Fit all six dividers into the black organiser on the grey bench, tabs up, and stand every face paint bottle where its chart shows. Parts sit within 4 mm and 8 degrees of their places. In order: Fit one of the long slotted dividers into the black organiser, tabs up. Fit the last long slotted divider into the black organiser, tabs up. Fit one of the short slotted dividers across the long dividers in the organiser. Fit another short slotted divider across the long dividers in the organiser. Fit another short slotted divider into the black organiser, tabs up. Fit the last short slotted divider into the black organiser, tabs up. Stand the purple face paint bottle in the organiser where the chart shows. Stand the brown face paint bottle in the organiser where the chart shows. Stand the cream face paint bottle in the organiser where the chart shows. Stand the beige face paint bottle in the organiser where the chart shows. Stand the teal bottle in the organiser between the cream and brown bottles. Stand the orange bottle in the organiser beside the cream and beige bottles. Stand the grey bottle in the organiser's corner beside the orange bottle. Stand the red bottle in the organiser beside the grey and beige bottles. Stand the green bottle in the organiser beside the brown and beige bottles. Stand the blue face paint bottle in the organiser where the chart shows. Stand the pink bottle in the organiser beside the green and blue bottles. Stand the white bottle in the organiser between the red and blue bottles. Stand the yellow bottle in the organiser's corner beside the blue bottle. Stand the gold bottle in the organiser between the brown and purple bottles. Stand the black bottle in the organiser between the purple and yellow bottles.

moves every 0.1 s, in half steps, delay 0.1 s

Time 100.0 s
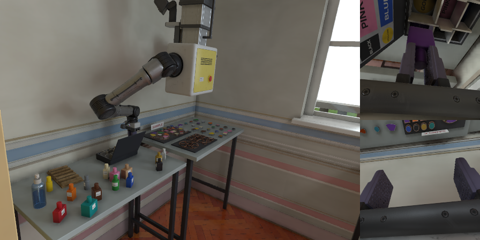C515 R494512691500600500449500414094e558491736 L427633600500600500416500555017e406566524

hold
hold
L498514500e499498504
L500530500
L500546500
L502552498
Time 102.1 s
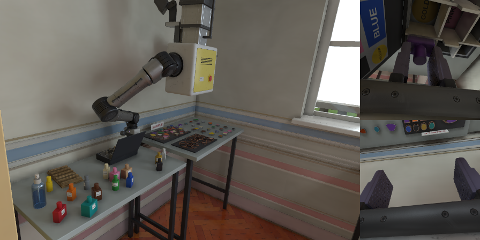C515 R494512691500600500449500414094e558491736 L427642600500600500416500555028e408568525

hold
hold
hold
L493474482500502500527
L485446461500504500500
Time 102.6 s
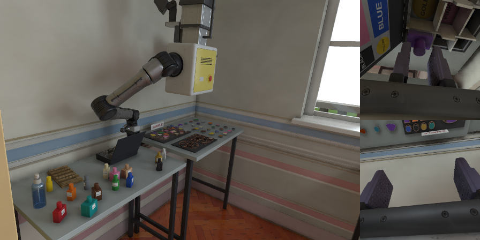C515 R494512691500600500449500414094e558491736 L427639600500600500416500555028e407567525

L475430436500506500500
L473430424500506500500
L472434418500506500500
L474438412500506500500
L475446406500508500500
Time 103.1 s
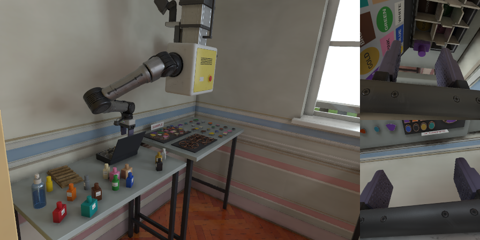C515 R494512691500600500449500414094e558491736 L421622584500600501419500559055e404553507

L477452402498508500500
L482462397498506500500
L487472394500506500500
L492486391500506500500
L494496389500506500500
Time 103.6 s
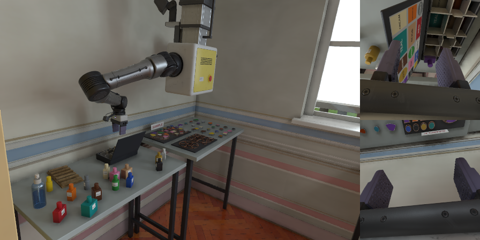C515 R494512691500600500449500414094e558491736 L416611558500600500423500564055e412533482

L496506389500506500500
L496514389500508500500
L498520392500508500500
L498524392498506500500
L500528392498506500500
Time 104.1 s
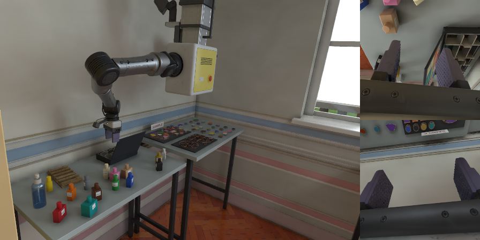C515 R494512691500600500449500414094e558491736 L415613529500600501427499569055e427514467

L500530392500506500500
L499534394500506500500e525474486
L499538394500506500500e520486489
L498540398500506500500
L498542398500508500500
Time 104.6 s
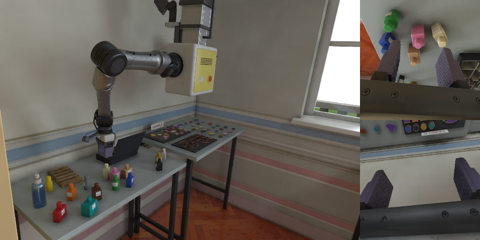C515 R494512691500600500449500414094e558492736 L415621501500600500431500573055e434505463

L500550400500508500500
L499556406500506500500
L499558427498504500500
L499556449498504502500
L498536475
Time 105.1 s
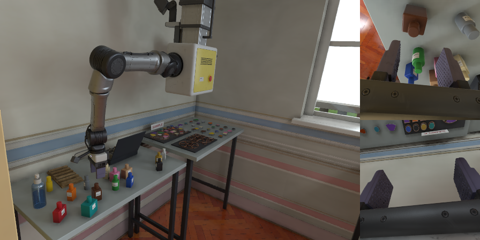C515 R494512691500600500449500414094e558491736 L415635476500600500436500576055e432510464

L499512492500502500500
L498500498
hold
hold
L499522504500500500460
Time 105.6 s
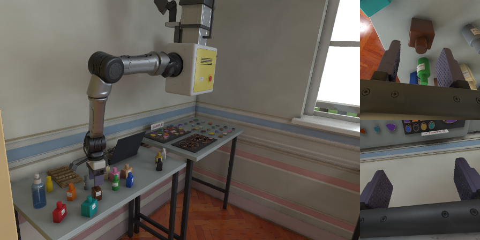C515 R494512691500600500449500414094e558491736 L415639472500600500437500578055e430513465

L499540504500500500460
L499542506500500500460
L500528500
L498514498500500500460
L500504500500500500460
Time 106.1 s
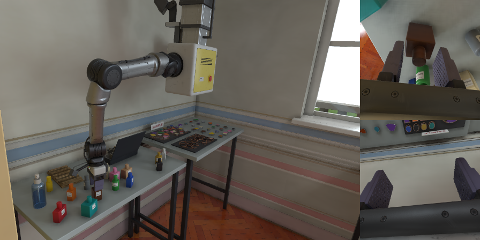C515 R494512691500600500449500414094e558491736 L415647473500600500437500578042e428520467

L500500500500500500467
hold
hold
hold
L497466508500498500500
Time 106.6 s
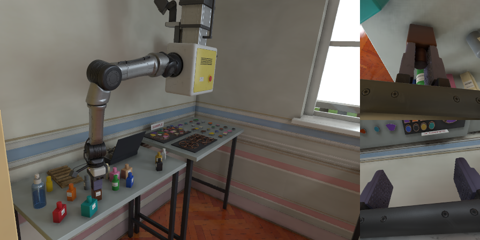C515 R494512691500600500449500414094e558491736 L415647473500600500437500578017e428521467

L494434519500496500500
L489418539500494500500
L488422563500492500500
L485432583500492500500
L481442590500494500500
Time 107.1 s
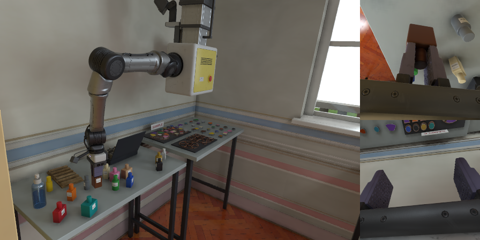C515 R494512691500600500449500414094e558491736 L413632481500600500434500575017e432509464

L478452596500494498500
L478460600502492498500
L477466604502492500500
L479470604500494500500
L479474604500494500500
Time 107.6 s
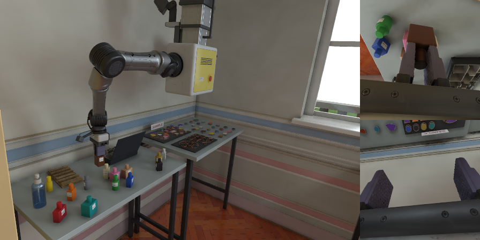C515 R494512691500600500449500414094e558491736 L407620506500600500429500570017e431508464

L479478604500492500500
L482484607500492500500
L486488607502494500500
L494496609502494500500e451556548
L502502608500494500500
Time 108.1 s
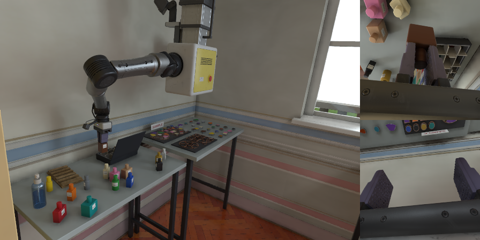C515 R494512691500600500449500414094e558491736 L402614534500600500425500566017e422520471

L515510608500494500500
L525518604500492500500
L532522600500492500500
L537526598500494500500
L539534595502494500500
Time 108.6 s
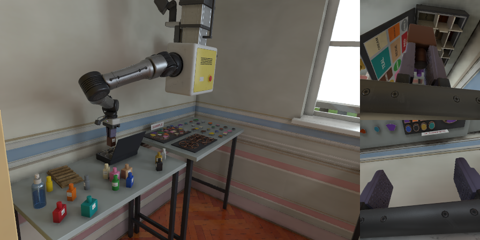C515 R494512691500600500449500414094e558491736 L406617562500600500420500561017e410537488

L541542589502494500500
L532550569500494500500
L522554547500494500500
L512536521
L505512505
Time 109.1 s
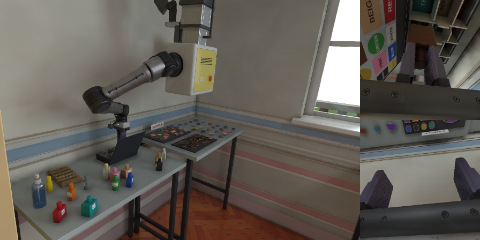C515 R494512691500600500449500414094e558491736 L415629582500600500417500556017e406554506

hold
L498498500
hold
L498504500
L498510500500502500500
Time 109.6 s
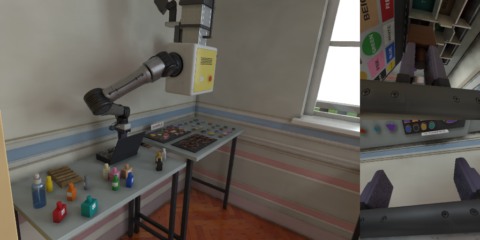C515 R494512691500600500449500414094e558491736 L416631583500600501417500556017e406556507

L500526500
L500540500
L500550500
L500552500e503518517
L500544500
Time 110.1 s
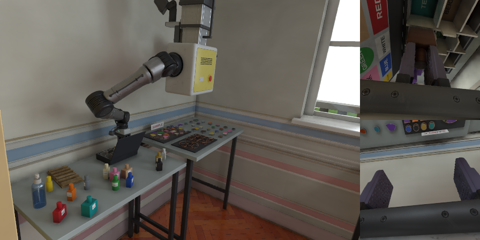C515 R494512691500600500449500414094e558491736 L415640583500600500417500556017e408559508

L500530500500500500500
L500514498
L500504500
L500500500
hold
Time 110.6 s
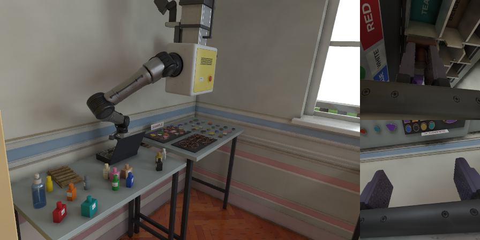C515 R494512691500600500449500414094e558491736 L415646583500600500417500556017e408561510

L500500500500500500511
L500500500
hold
hold
hold
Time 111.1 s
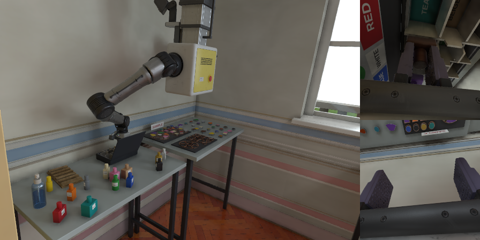C515 R494512691500600500449500414094e558491736 L415646583500600500417500556025e408561511

hold
L500496500
L500474500
L500456500
L498464500
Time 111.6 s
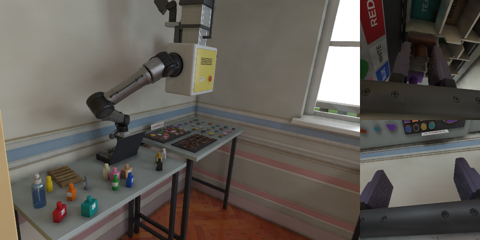C515 R494512691500600500449500414094e558491736 L416642583500600500417500556028e408561510

hold
hold
hold
L487476483500512500527
L472452464500524500500
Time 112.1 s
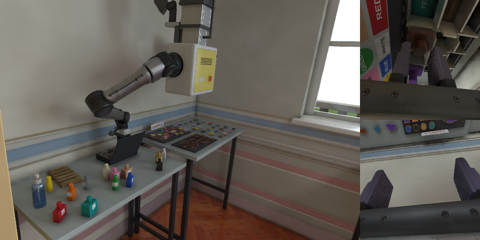C515 R494512691500600500449500414094e558491736 L415639582500600500418500557028e407559509

L452448438500534500500
L445462423500538500500
L448474409500540500500
L457484401500540500500
L477496394500540500500
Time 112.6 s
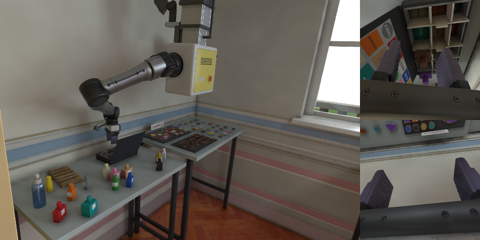C515 R494512691500600500449500414094e558491736 L403628564500600501440500580055e407543494

L495504393500538500500
L514512393498540500500
L525518395500540500500
L533524396500540500500
L535528401500538500500
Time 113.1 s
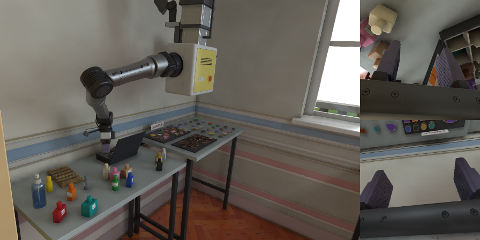C515 R494512691500600500449500414094e558491736 L405631536500600500473500596055e416530478

L529540422500534500500
L520546447500528502500
L511532476500516500500
L503512492500506500500
hold
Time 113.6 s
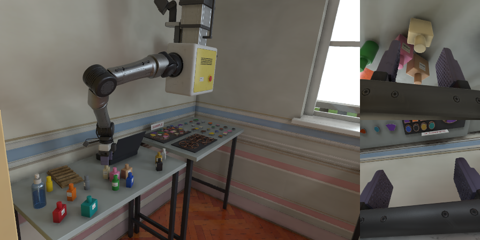C515 R495512691500600500449500414094e558491736 L411639521500600500496500600055e421527473

hold
hold
hold
L500520502500502500460
L500540502500502500460
L502542502500502500460
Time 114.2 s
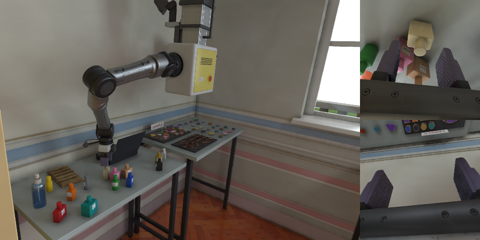C515 R494512691500600500449500414094e558491736 L410642521500600500498500600055e420528474

L500528500
L498512498500500500460
L500504500500500500460
L500500500500500500464
hold
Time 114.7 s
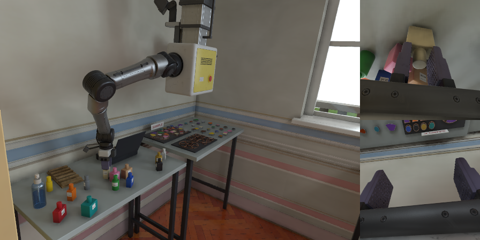C515 R494512691500600500449500414094e558491736 L411647521500600500498500600022e419533476

hold
hold
hold
L497476508500490500500
L491452517500478500500
L483438527500470500500
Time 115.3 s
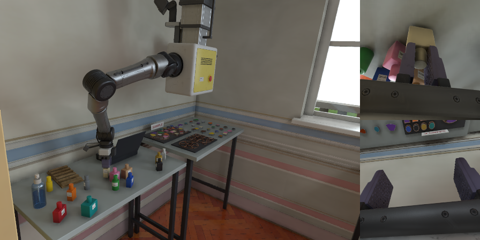C515 R495512691500600500449500414094e558491736 L410644522500600500493500600017e419532476

L479438537500466500500
L472438544500464500500
L465442544500464500500
L468450551500464498500
L474458562500466498500
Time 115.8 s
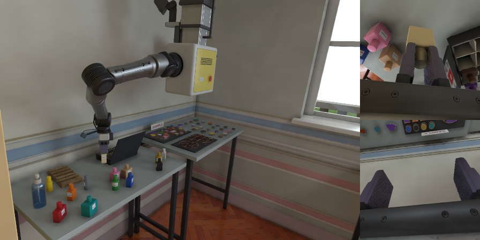C515 R494512691500600500449500414094e558491736 L403628532500600500462500593017e419526474

L485466572500466500500e472514529
L494476576500464500500
L502488578500464500500
L508500579500466500500
L509520573500466500500
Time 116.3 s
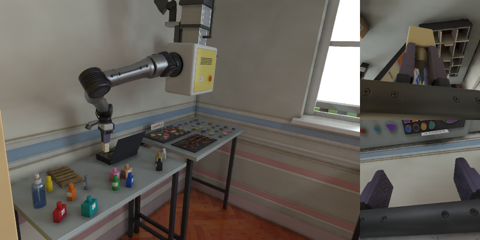C515 R494512691500600500449500414094e558491736 L401622551500600500435500576017e413531482

L509538561500466500500
L507550540500468500500
L505550519500474500500
L501532506500486500500
L500512500
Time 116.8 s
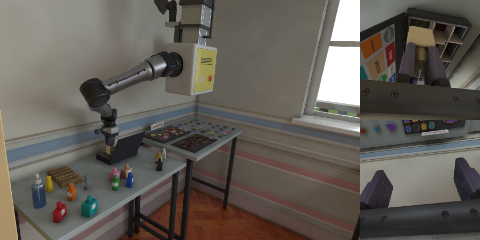C515 R494512691500600500449500414094e558491736 L402632563501600500417501556017e408543493

hold
hold
hold
hold
L500514500500498500500
L500530500
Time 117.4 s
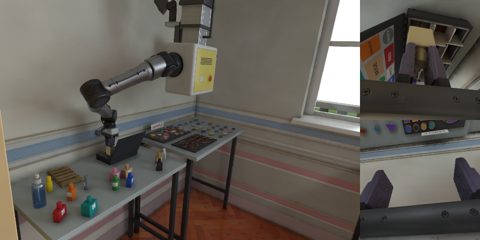C515 R494512691500600500449500414094e558491736 L402633563501600500417500555017e408544493

L500546502
L500552502
L500544500
L502530500
L500514498
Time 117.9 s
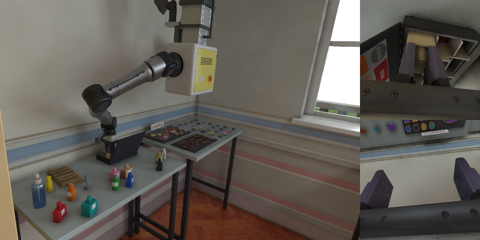C515 R494512691500600500449500414094e558491736 L402644563501600500416501554017e409550497

hold
hold
hold
L500500500500500500511
hold
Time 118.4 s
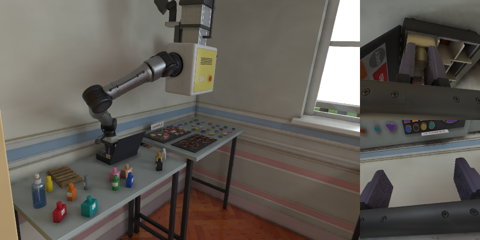C515 R494512691500600500449500414094e558491736 L402645563501600500416500554017e409551497

hold
hold
hold
hold
L500486500
L500462500
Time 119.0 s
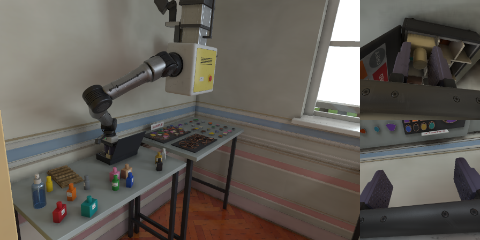C515 R494512691500600500449500414094e558491736 L402645562501600500416501554028e409551497

L500458500
L500476500
hold
hold
hold
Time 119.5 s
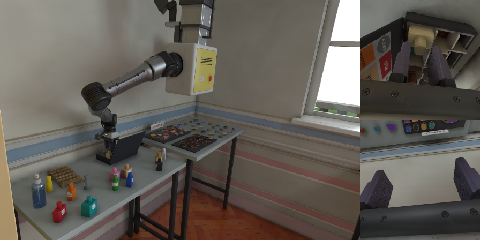C515 R494512691500600500449500414094e558491736 L402639563501600500416500554028e409548495

L495470485500500500527e497472481
L492440466500498500500
L488432433500496502500
L492444411500496500500
L505460397500496500500
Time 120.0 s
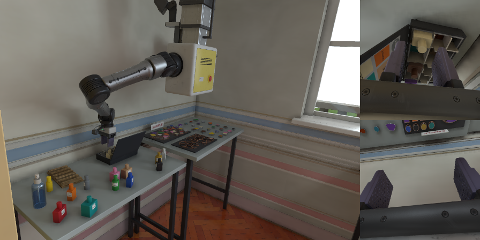C515 R494512691500600500449500414094e558491736 L401628553500600500415500553047e410539487

L521474396500496500500
L553492410500496500500
L580504429500494498500
L600514451
L608520467500496500500
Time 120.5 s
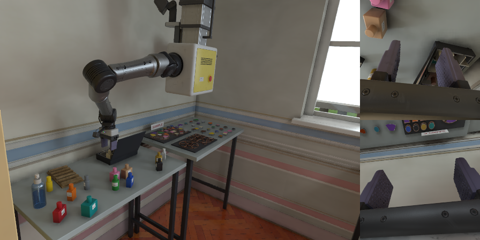C515 R494512691500600500449500414094e558491736 L413624530500600500413500549055e422523472

L606534479500496500500
L594548485500496500500
L567564490500496500500
L536568494500496500500
L514544499
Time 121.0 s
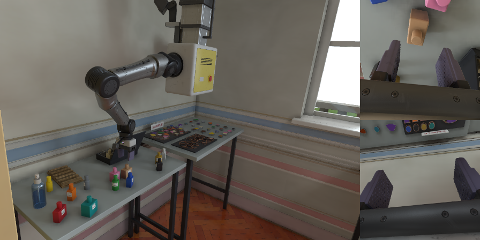C515 R495512691500600500449500414094e558491736 L436636525500600500411500546055e424528471

hold
L500500500
hold
L498504502500500500460
L498522500500502500460
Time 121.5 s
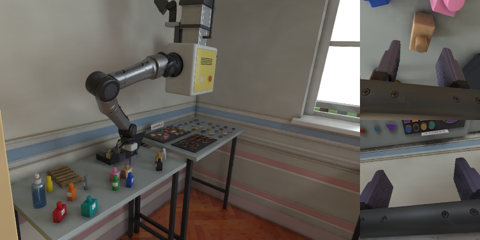C515 R494512691500600500449500414094e558491736 L437640525500600500411500546055e424533472

L496540499500504500460e490528519
L498540500500504500460
L498528502500502500460
L500514498
hold
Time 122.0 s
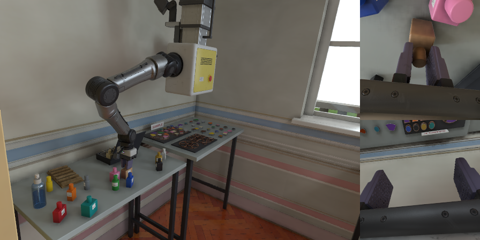C515 R494512691500600500449500414094e558491736 L436648526500600500412500548019e422538475

hold
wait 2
L496466499
L488432500500502500500
L467410502
L448410505500502500500
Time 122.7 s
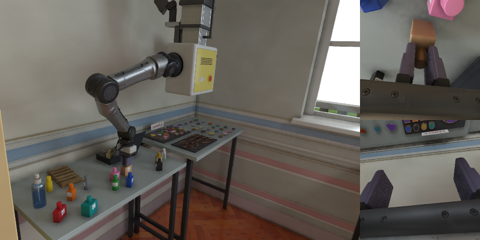C515 R494512691500600500449500414094e558491736 L435641525500600500412500548017e423533473

L429418511500504500500
L416432515
L408446526500502500500
L406456536500502500500
L416468558
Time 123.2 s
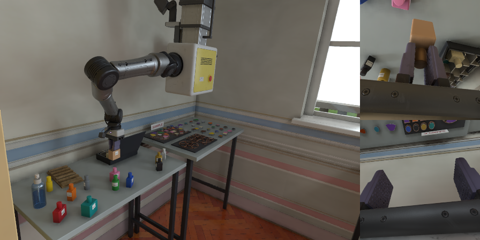C515 R494512691500600500449500414094e558491736 L416621529500600500413500550017e424519469

L431480579500502500500
L452494597500504500500
L470502606
L484512611e446560573
L490520610502502500500
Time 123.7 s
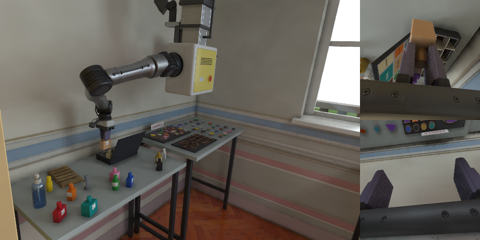C515 R494512691500600500449500414094e558491736 L400617550501600500415501552017e414530480

L495530607502504500500
L500540598
L502552576500502502500
L503556547
L502538521500502500500
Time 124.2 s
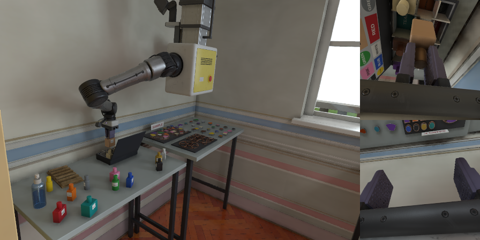C515 R494512691500600500449500414094e558491736 L399626576500600500416500554017e404546501

hold
L498500500
hold
L500502500
L500516500
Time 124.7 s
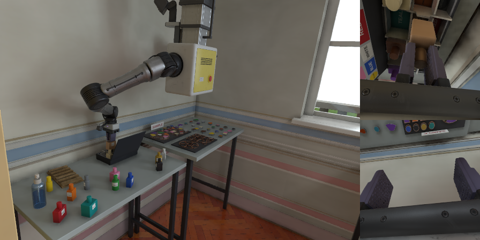C515 R494512691500600500449500414094e558491736 L399631578500600500416500555017e404550505

L500534500
L502554500
L500562498
L500552498
L500534498
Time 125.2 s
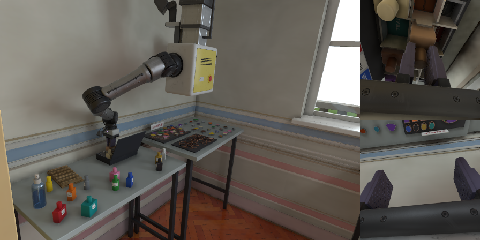C515 R494512691500600500449500414094e558491736 L399641578501600500416500555017e405555508

L500516500
hold
hold
L500500500500500500510
hold
